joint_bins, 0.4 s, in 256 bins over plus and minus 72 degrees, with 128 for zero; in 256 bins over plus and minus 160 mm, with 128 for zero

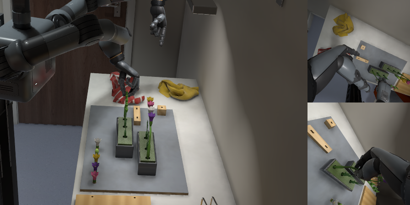R joints 121 9 -98 83 -94 80 -105, 429 155 214, 2 -42 -91, 97 24 -9, 2, tips 17 38 123, 24 56 124, 6 55 124, -14 43 56. L joints 35 97 -24 71 -61 102 -112, 487 424 388, -11 -85 -52, -26 -48 84, 70, tips 17 12 122, 29 -105 124, 6 -44 75, -13 -41 66. Torso joints 726. Base. Camera 752 -1475 1092, -11 87 -48, 98 18 9

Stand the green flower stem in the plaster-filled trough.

128 127 128 128 128 128 129 0 127 121 131 129 132 130 128 131 130 128 128 128 128 128 128 128 128 128 128 188 128 128 128 128 128 128 128 128 128 128 128 128 128 128 128 128
